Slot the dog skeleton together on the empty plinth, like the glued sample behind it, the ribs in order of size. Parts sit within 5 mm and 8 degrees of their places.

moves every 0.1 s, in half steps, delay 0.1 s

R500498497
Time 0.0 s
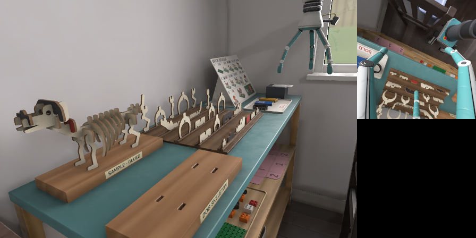C517 R620527485500600500439500421175t500404700i583548700m417548700e705430487

R500486497t500506500i495497500m505497500
R500468497t500512500i490494500m510494500
R499462496t500512500i490494500m510494500
R499470496t500511500i491495500m509495500
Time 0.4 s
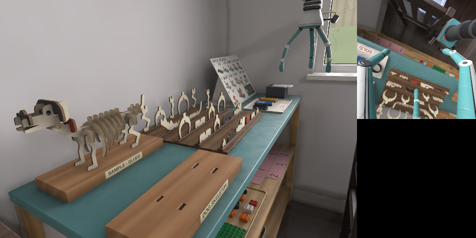C517 R620524485500600500439500421160t500414700i575543700m425543700e706430486

Rt500511500i490495500m510495500
Rt500511500i491495500m509495500
Rt500511500i491495500m509495500
Rt500511500i491494500m509494500
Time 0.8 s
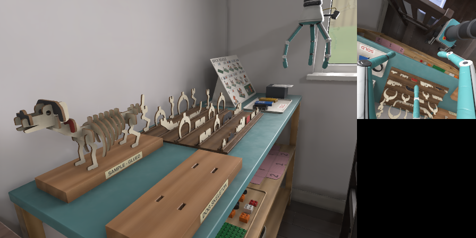C517 R620522485500600500439500421132t500428700i563537700m437537700e706429485

Rt500511500i491494500m509494500
Rt500511500i490494500m510494500
Rt500511500i490495500m510495500
R501496494t500511500i490495500m510495500
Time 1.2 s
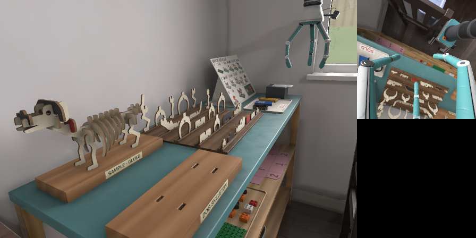C517 R620522485500600500439500421103t500443700i551529700m449529700e706428485

Rt500512500i490494500m510494500
Rt500512500i490494500m510494500
Rt500512500i490494500m510494500
Rt500512500i489494500m511494500
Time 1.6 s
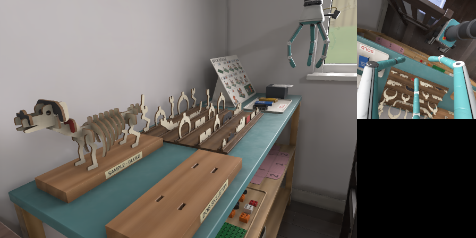C517 R620522484500600500439500421073t500459700i538522700m462522700e706428485

Rt500513500i489494500m511494500
Rt500513500i489494500m511494500
Rt500513500i489494500m511493500
Rt500506500i489494500m511494500
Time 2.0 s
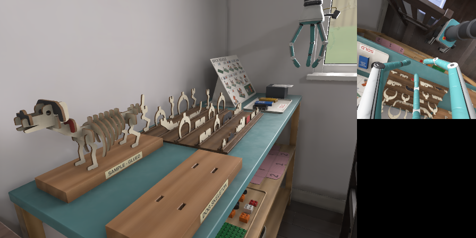C517 R620522484500600500439500421040t500476700i524514700m476514700e706428485

Rt500504500i495497500m505497500
Rt500503499i498499499m502499499
R499500496t500501500i499499500m501499500e504498505
Re500490507
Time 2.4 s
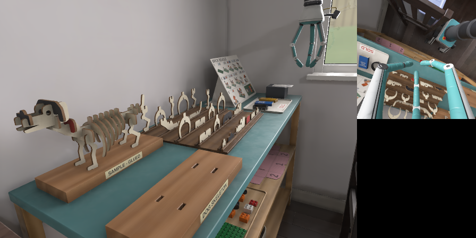C517 R620522484500600500439500421024t500483699i517510699m483510699e706428485

Ri499499500e497480510
Re496476511
Re496470511
Re494466512
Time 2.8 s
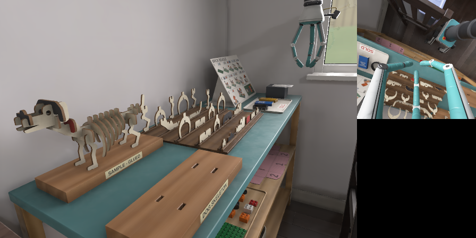C517 R620522484500600500439500421023t500482700i515509699m484509700e705425486

Re492464513
Re491464514
R500498497e491466514
Re492468513
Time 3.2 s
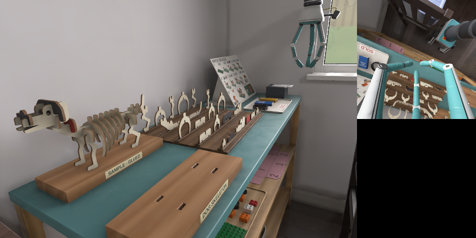C517 R620522484500600500439500421023t500482700i515509699m484509700e703418488

Re493472510
R500496497e494476509
Re498484507
hold
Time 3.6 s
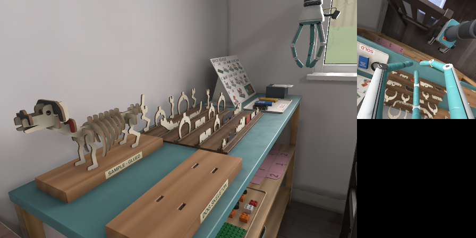C517 R620522484500600500439500421023t500482700i515509699m484509700e700412490

hold
hold
hold
B500500502
B502501509
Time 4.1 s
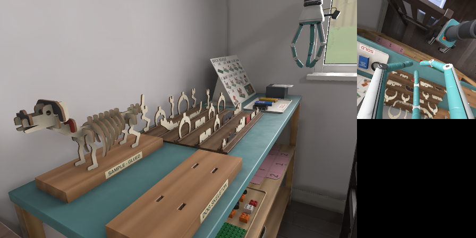C517 R620522484500600500439500421023t500482700i515509699m484509700e700410490

B505503521
B508505535
B510507547
B513509557
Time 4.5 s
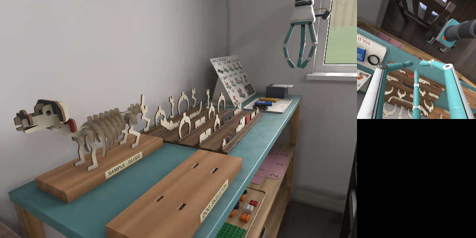C517 R609522483500600500446500416023t500482700i515509699m484509700e690410493

B515511566
B516511572
B516511575
B516511576
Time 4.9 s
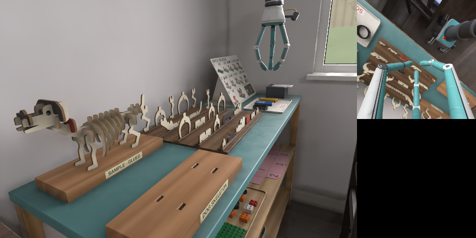C517 R578522473500600500463500407023t500482700i515509699m484509700e657410499

B516512575
B515511570
B514510563
B512508554
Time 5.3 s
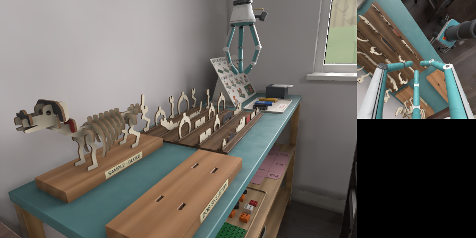C517 R548522456501600500484500401023t500482700i515509699m484509700e619410499

B509506544
B506504531
B504502517
hold
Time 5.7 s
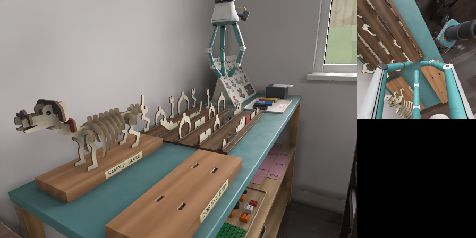C517 R534522444501600500496500400023t500482700i515509699m484509700e597410495

hold
hold
hold
hold
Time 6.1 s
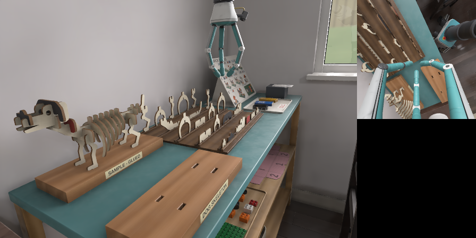C517 R534522444500600500496500400023t500482700i515509699m484509700e596411495

hold
R502496499
R498496504
R494494515500502503500
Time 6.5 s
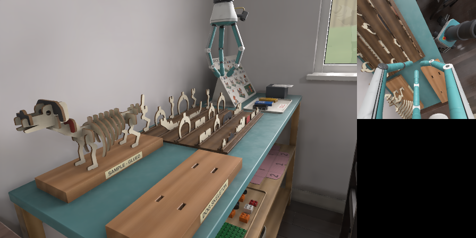C517 R533522444500600500496500400023t500482700i515509699m484509700e595410494

R488494524
R485492536499504506500
R481490547499504508500e540524520
R476488558499506508500
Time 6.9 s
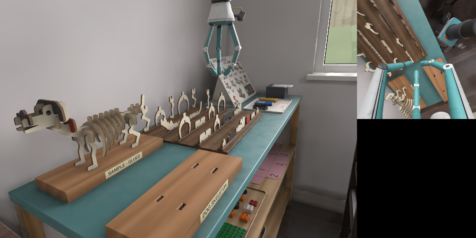C517 R531521448498600499495499400023t500482700i515509699m484509700e598412496

R475490569497506510500
R475492577497506510500
R474494585496506511500
R475498589496506511500
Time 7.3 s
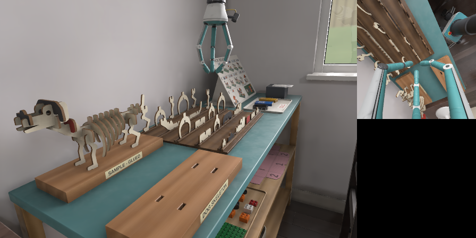C517 R526520459493600497492497400023t500482700i515509699m484509700e605417500

R476504591496504511500
R479512591494502509500e544574525
R479522588493500510500e537582522
R480530583492498509500e531594521
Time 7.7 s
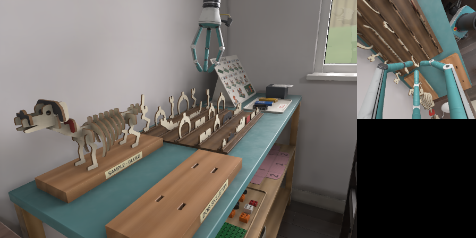C517 R522521474488599494490492401023t500482700i515509699m484509700e613426504

R478540574490496507500e519598518
R474548565490492507500e506606515
R470556553489488506500e494606512
R463562538489484506500
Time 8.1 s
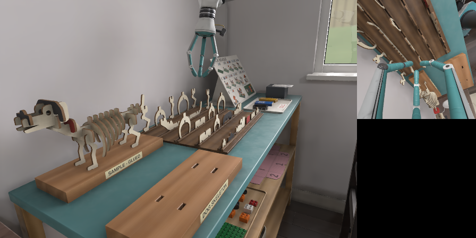C517 R517527486484598487493486401023t500482700i515509699m484509700e617441507

R458566524491480504500
R450568510492476503500e452594496
R442566496492472503500e440588490
R435562484495466504500e426576485
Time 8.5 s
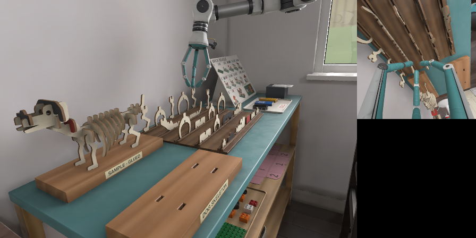C517 R511538490484597479504480402023t500482700i515509699m484509700e613458508

R427556473498462504500e413568481
R425550467501458502500e403556475
R422540464504456502500e398542472
R421530459507454502500e395532467
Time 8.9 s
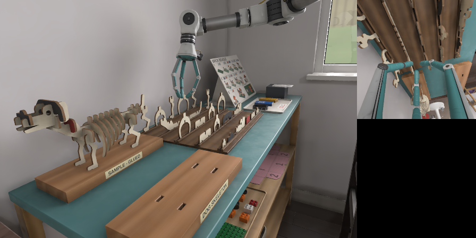C517 R499547486488596474525478406023t500482700i515509699m484509700e600469505

R420522460510452503500e395518464
R422512464514450502500e395506461
R425500467516450501500e397498457
R428490471518450501500e402488456
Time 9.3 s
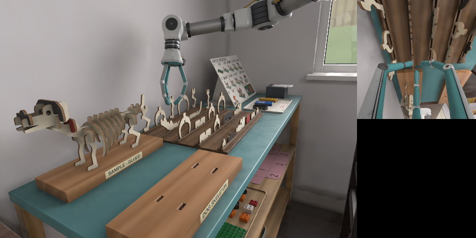C517 R487552480493597476549482415023t500482700i515509699m484509700e583473499

R432480476518454501500e407478457
R437472483520456500500e415470457
R442464489520460500500e424464460
R447460493518464501500e434464462
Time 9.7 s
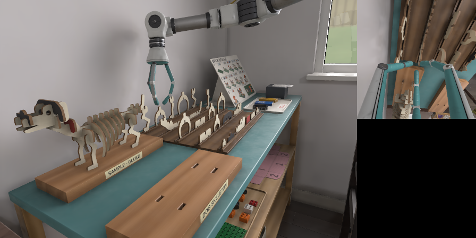C517 R476549477498599485569490429023t500482700i515509699m484509700e569470492

R453458498518468501500e443464465
R459458499518472501500e453470468
R466462501516476501500e454472469
R473466501513482500500
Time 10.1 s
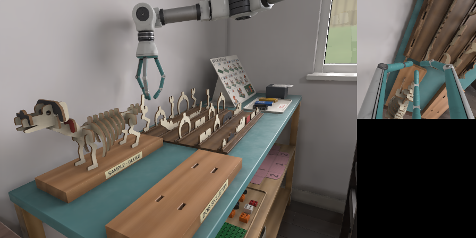C517 R468544477500600494581497441023t500482700i515509699m484509700e559464487

R480472500510486500500
R487478500
hold
R500492500503498500500
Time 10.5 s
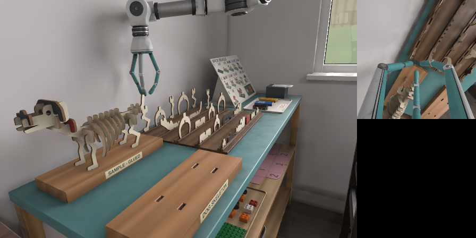C517 R465540478500600499585499448023t500482700i515509699m484509700e555461483

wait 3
R502496496
hold
R502494496
hold
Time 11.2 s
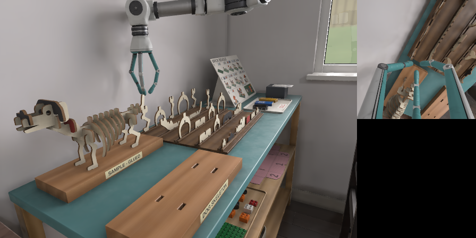C517 R465539478500600500586500448023t500482700i515509699m484509700e554460483

hold
hold
R500484497
R497480500
R491508504
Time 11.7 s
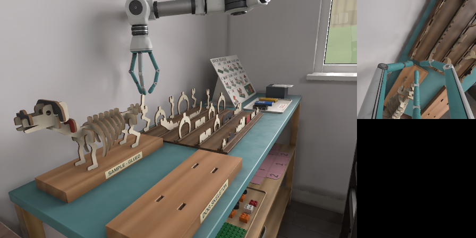C517 R465539478500600500586500448023t500482700i515509699m484509700e554460483

R486548508
R486570508
R490568507
R497544502
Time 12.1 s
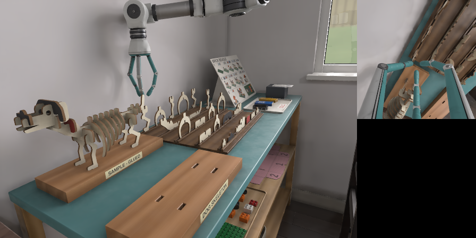C517 R462543479500600500586500448023t500482700i515509699m484509700e552462481

hold
hold
hold
R503498498
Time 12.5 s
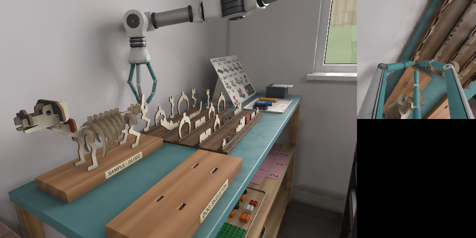C517 R462549480500600500586500448023t500482700i515509699m484509700e551465479

hold
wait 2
R502506499
R503518500
R503532500
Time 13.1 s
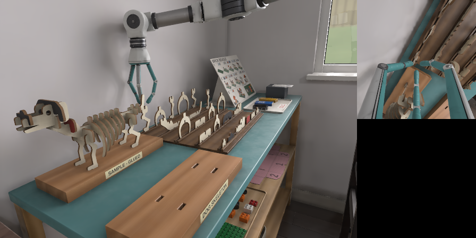C517 R462550480500600500586500448023t500482700i515509699m484509700e551465479

R503540500
R502536499
R502528499
R502516499
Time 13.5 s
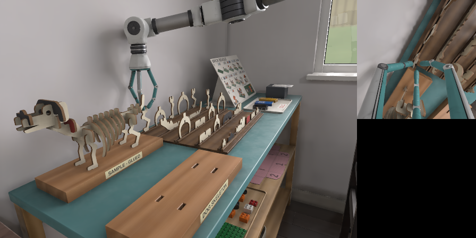C517 R461556481500600500586500448023t500482700i515509699m484509700e550468478

R502506499
hold
hold
hold
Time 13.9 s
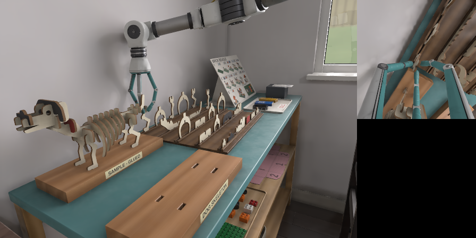C517 R461558481500600500586500448023t500482700i515509699m484509700e550469477

Rt500514499i492495500m508495500
hold
hold
Rt500509498i495496500m505496499
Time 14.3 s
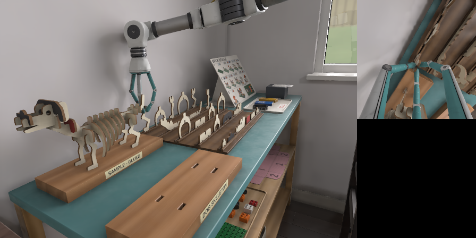C517 R461558481500600500586500448009t500491700i510507700m490507701e550469477

Rt500513496i494494498m507494497
Rt500516494i492491497m508491496
Rt500518493i492488496m509488495
Rt500520491i492485494m509486494
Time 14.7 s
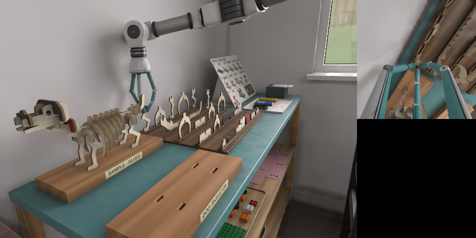C517 R461558481500600500586500448006t500494700i508507701m492507700e550469477

Rt500521490i492483493m509483493
hold
hold
hold
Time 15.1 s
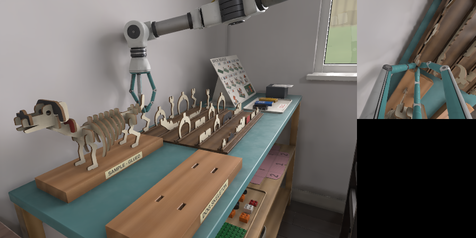C517 R461558481500600500586500448004t500493699i507506700m493506699e550469477

R505476496
R505452494
R511420482
R519402466
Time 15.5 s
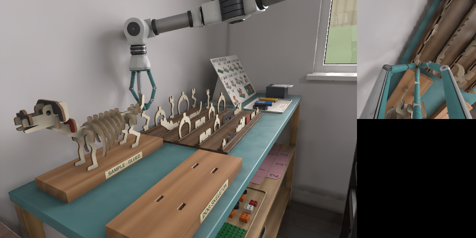C517 R461554481500600500586500448004t500493699i507506700m493506699e550468478

R535414433
R549440405
R561470381
R566490372e527496522
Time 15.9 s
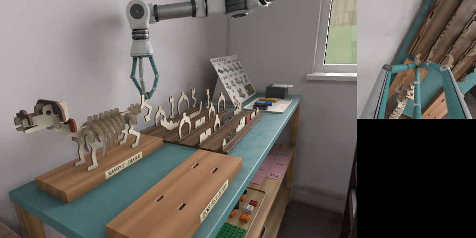C517 R466542470499600500586501448004t500493699i507506700m493506699e555462483

R568502368e519498516
R570506367
R570508367
R570508367
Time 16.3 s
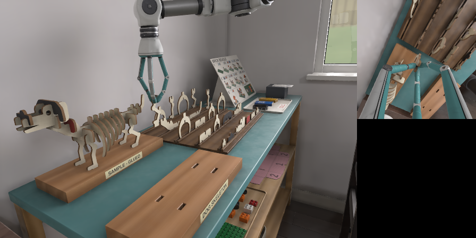C517 R477543450499600501586501448004t500493699i507506700m493506699e558461486

R569510365
R567508367
R567508367
R568508368
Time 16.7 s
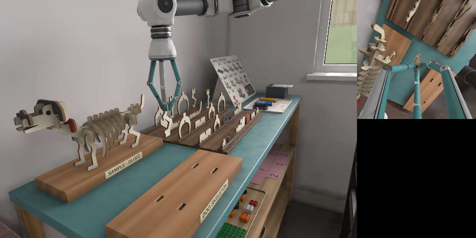C517 R488544430500600501586501448004t500493699i507506700m493506699e557463485

R568510368499500498500
R568510368e463512465
R566512375e461510462
R559514385
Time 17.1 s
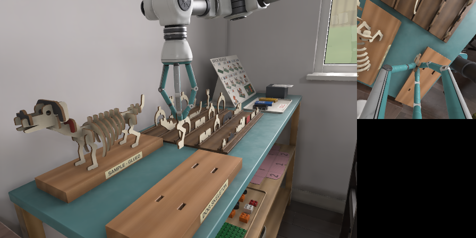C517 R499546409500600500586500448004t500493699i507506700m493506699e552465480

R546524412
R533528440
R517524467
hold
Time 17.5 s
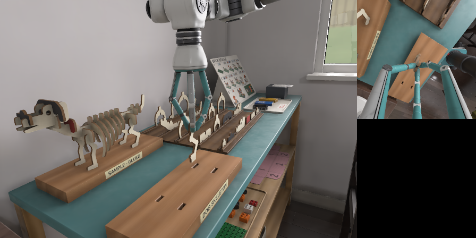C517 R506550396500600500585500448004t500493699i507506700m493506699e546467474

R505504494
hold
hold
hold
hold
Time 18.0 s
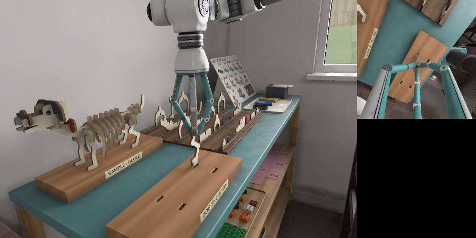C517 R506551395500600500586500448004t500493699i507506700m493506699e546468473

hold
R502500499
hold
hold
R502498499
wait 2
R503498500500504497500
hold
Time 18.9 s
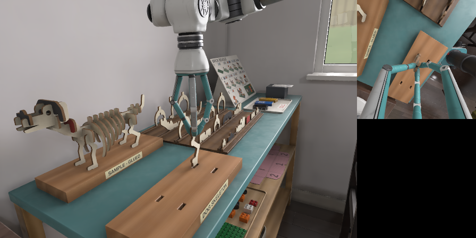C517 R506552395500600500586500448004t500493699i507506700m493506699e546468473

R503498500500504497500
hold
hold
R503500498
R502504499
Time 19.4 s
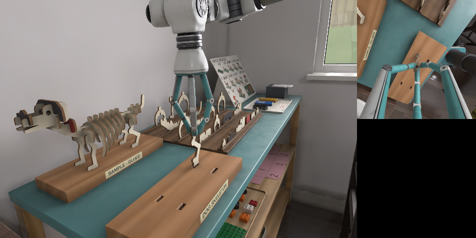C517 R506552395502600500584498446004t500493699i507506700m493506699e546468473

R502508499
R502510499
R503510498
R503508498
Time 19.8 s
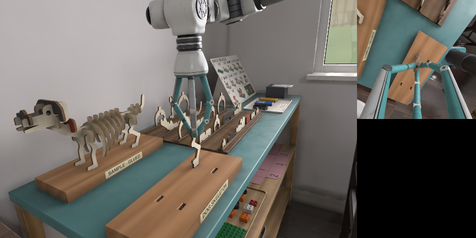C517 R506553395502600500584498446004t500493699i507506700m493506699e546469473

hold
hold
hold
hold
